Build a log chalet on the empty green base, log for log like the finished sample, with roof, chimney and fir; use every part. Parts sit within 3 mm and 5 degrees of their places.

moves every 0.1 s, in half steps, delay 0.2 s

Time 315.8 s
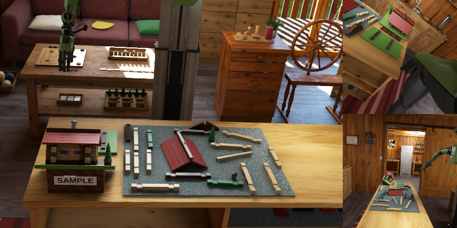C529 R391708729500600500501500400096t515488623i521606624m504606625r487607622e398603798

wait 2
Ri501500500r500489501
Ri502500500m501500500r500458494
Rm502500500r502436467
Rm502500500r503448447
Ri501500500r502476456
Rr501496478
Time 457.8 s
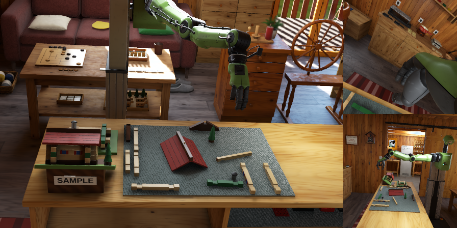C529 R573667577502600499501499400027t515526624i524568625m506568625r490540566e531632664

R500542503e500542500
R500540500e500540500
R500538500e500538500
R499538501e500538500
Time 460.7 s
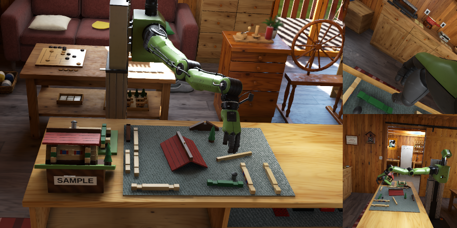C529 R573713577502600499501499400027t515526624i524568625m506568625r490540566e531677664

R499540501e500540500
R500542500e500540500
R500540500e500538500
R499538501e500538500
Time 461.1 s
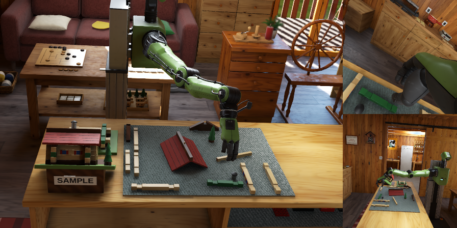C529 R573721577502600499501499400027t515526624i524568625m506568625r490540566e531686664

R500538503e500540500
R500540500e500540500
R500540500e500538500
R499538501e500538500
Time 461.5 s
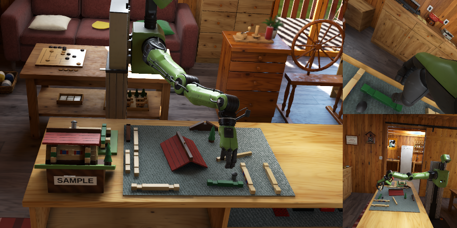C529 R572730577502600499501499400027t515526624i524568625m506568625r490540566e531694664

R500538503e500540500
R500534500e500540500
R500526500e499536499
R500516500e499524499
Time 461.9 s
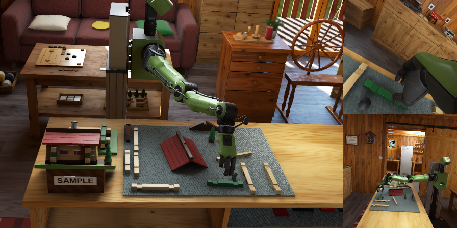C529 R572738577502600499501499400027t515526624i524568625m506568625r490540566e531703664

Re500510500
hold
hold
hold
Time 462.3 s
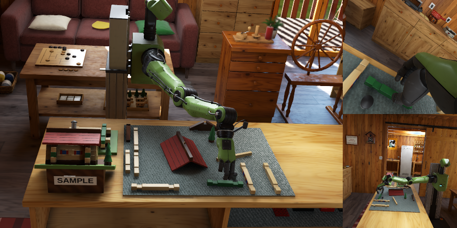C529 R573742577502600498501498400027t515526624i524568625m506568625r490540566e531708664

R500516500501498501500
R503532500
R503540500501498501500
R503540500501500501500
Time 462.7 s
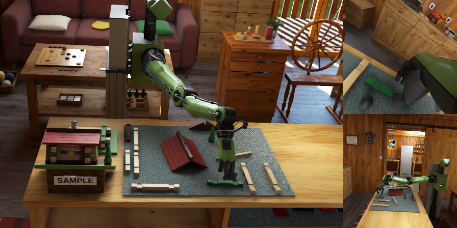C529 R573742577502600498501498400027t515526624i524568625m506568625r490540566e531708664

R500532500501500501500
R500524500
R500512500
hold
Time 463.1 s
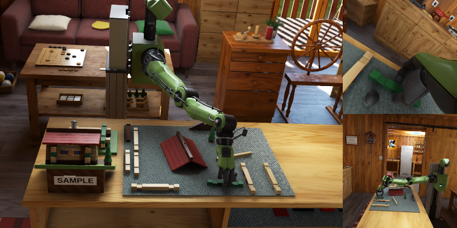C529 R573750577500600500502500400027t515526624i524568625m506568625r490540566e532709665

hold
Rt500505500i500496500m500495500
hold
Rt500505500i500496500m500495500
Rt500504500i500495500m500495500
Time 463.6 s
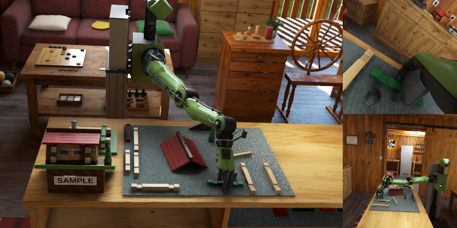C529 R573752577500600500502500400025t515527624i524567625m506567625r490540566e533709665

Rt500504500m500495500
Rt500499500i500495500m500499500
Rt500503499i499499500m500498499
Rt501509497i499498499m500497498r500500498
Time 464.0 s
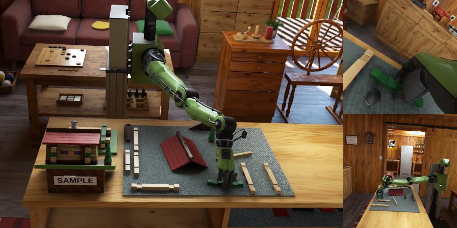C529 R573752577500600500502500400016t515531625i524562626m506561626r490540566e533709665

Rt502515496i499496498m500494497r500500497
Ri499495498
R499494501i499494498r500500497
R499482501t501512496r500500497
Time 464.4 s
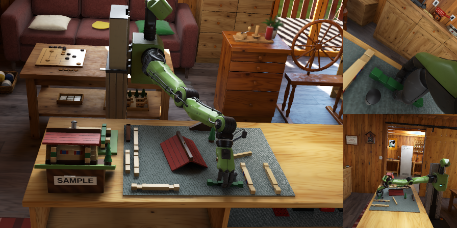C529 R573752577500600500502500400014t515532624i524561625m506561625r490540564e533709665

R500466500499500499500
R500454500499500496500r500500497
R499452501499500496500
R499460501499500496500
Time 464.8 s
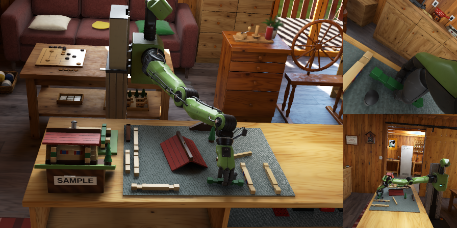C529 R573749577501600500502500400013t515533624i524561625m506561625r490540561e532708664

R499476501t500512497r500501498
R499490501
hold
Rr500501499
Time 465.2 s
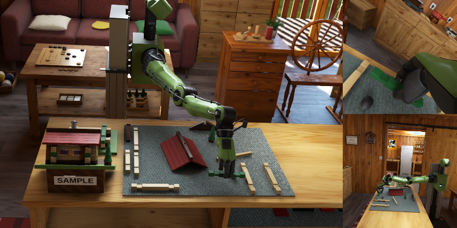C529 R573741577503600499502499400013t515533624i524561625m506561625r490541558e531707664

hold
R500498500
R500490500r500501499e500492500
R501478501e500480500
R501468501e500468500
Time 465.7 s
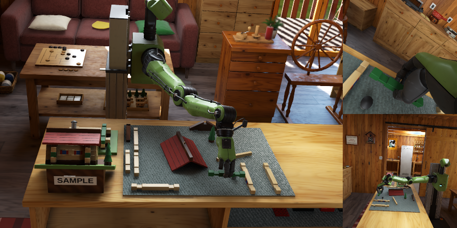C529 R573740577503600499502499400013t515533624i524561625m506561625r490542557e531707664

R500460500e500458500
R500452500e500452500
R500442500e499450499
R500442500e499452499
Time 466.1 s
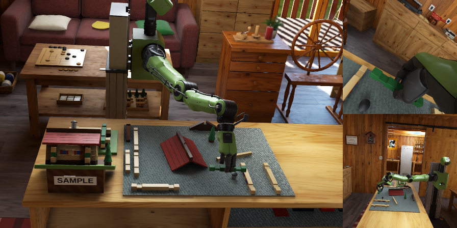C529 R573733577503600499502499400013t515533624i524561625m506561625r490543556e531701664

R500446500e499452499
R500452500e500452500
R500452500e500452500
R500452500e500452500
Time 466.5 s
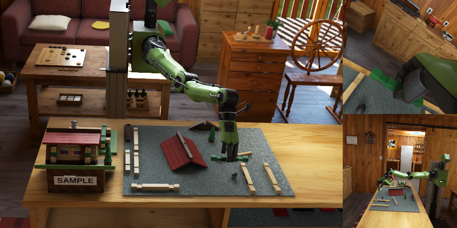C529 R573721577504600498503498400013t515533624i524561625m506561625r490543556e531690664

R500452500e500452500
R500454500e500452500
R500454500e500454500
R500452500e500454500
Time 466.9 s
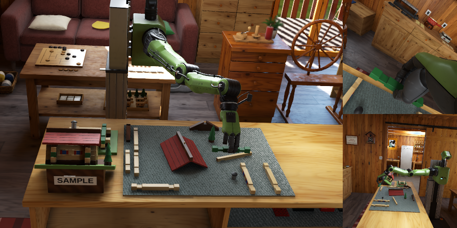C529 R573711577504600499503498400013t515533624i524561625m506561625r490543556e531680664

R500450500e500452500
R500450500e500452500
R501454499e500454500
R501454499e500454500
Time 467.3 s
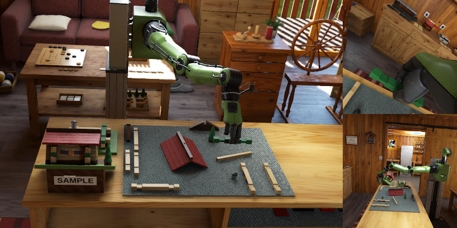C529 R573701577504600499503499400013t515533624i524561625m506561625r490543556e531670664

R500454500e500454500
R500454500e500454500
R500462500e501454501
R500470500e501460501
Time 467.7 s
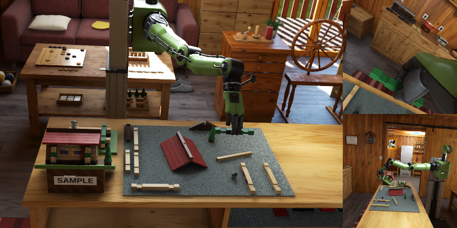C529 R573691577504600499503498400013t515533624i524561625m506561625r490543556e531660664

R501480501e501474501
hold
hold
R500498500
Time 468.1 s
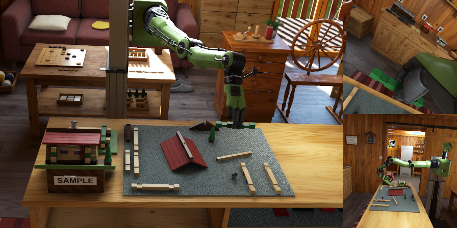C529 R573686577503600499502499400013t515533624i524561625m506561625r490543556e531652664

hold
hold
R500496500
R500490500e500490500
R500478500e500478500
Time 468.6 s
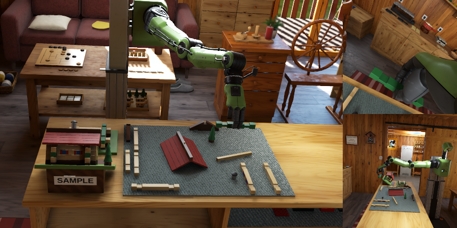C529 R573686577503600499502499400013t515533624i524561625m506561625r490543556e531652664

R499468501e500466500
R499458501e500460500
R499450501e500454500
R500442500e499452499
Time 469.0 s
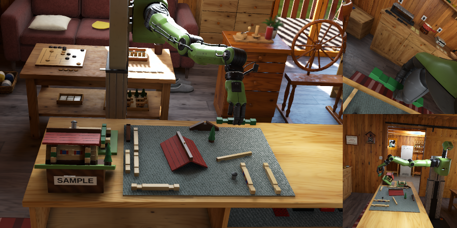C529 R573681577503600499502499400013t515533624i524561625m506561625r490543556e531648664

R500442500e499452499
R500448500e500452500
R500452500e500452500
R500454500e500452500
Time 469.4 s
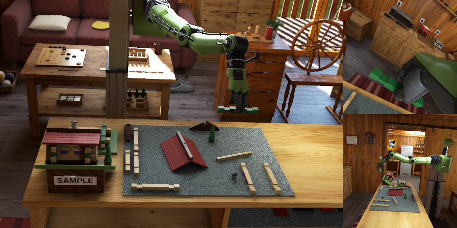C529 R573671577504600498503498400013t515533624i524561625m506561625r490543556e531639664

R501454501e500454500
R501454501e500454500
R500450500e500452500
R500450500e500452500
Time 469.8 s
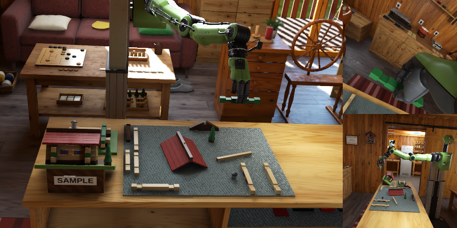C529 R573661577504600499502499400013t515533624i524561625m506561625r490543556e531629664

R500452500e500452500
R500454500e500452500
R500452500e500452500
R500454500e500454500
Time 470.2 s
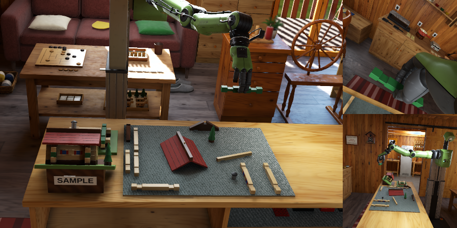C529 R573649577504600499502499400013t515533624i524561625m506561625r490543556e531619664

R500452500e500452500
R500450500e500452500
R500452500e500452500
R500460500e500454500
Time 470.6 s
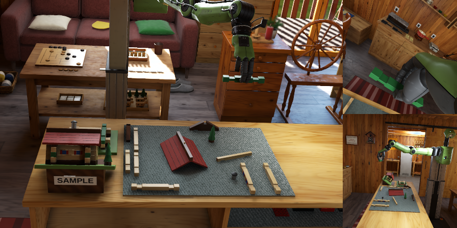C529 R573640577504600499502499400013t515533624i524561625m506561625r490543556e531609664

R500470500e501460501
R501480501e501474501
hold
hold
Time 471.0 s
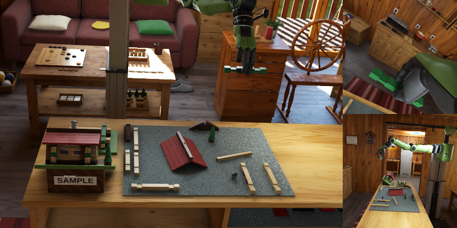C529 R573632577503600499502499400013t515533624i524561625m506561625r490543556e531599664

R500498500
hold
hold
hold
B494500500
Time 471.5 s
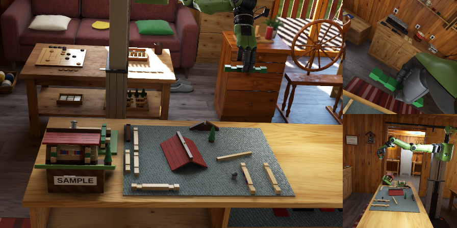C529 R573631577503600499502499400013t515533624i524561625m506561625r490543556e531598664

B483500500
B469500500
B458500501
B449500501
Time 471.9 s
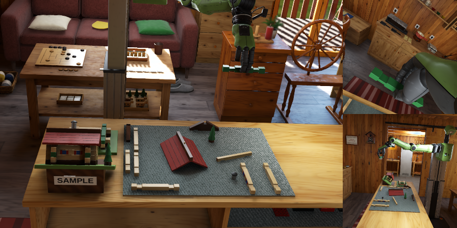C529 R570632577503600499502499400013t515533624i524561625m506561625r490543556e528598664

B441500501
B436500501
B433500501
B434500501
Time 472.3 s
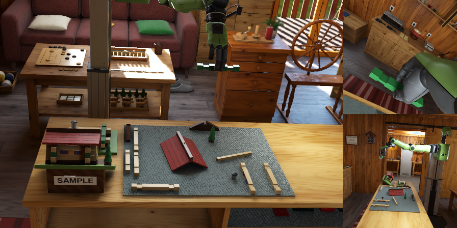C529 R546631575503600499502499400013t515533624i524561625m506561625r490543556e508598662

B436500501
B441500501
B449500501
B459500501
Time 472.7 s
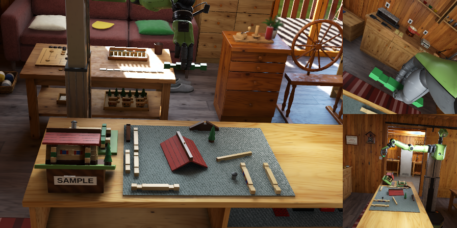C529 R522631573504600499503499400013t515533624i524561625m506561625r490543556e481598660

B470500501
B482500501
hold
hold
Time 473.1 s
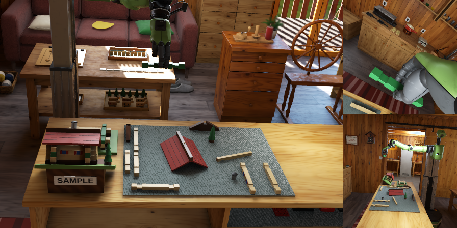C529 R503631572504600499503499400013t515533624i524561625m506561625r490543556e463598658

hold
hold
hold
hold
